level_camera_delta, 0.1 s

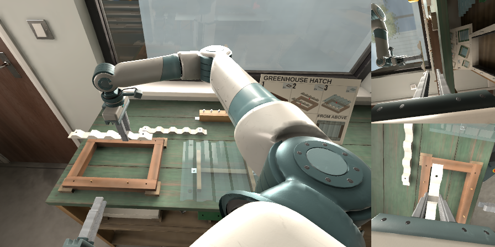R -241 524 475, 0 100 0, -4 0 -100, 32. L -290 604 232, 3 0 100, 0 100 0, 22. Base. Head -45 44. Camera 642, 0 70 72, 100 0 0

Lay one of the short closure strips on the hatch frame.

R523521529500501501490 L500500500 B500500500
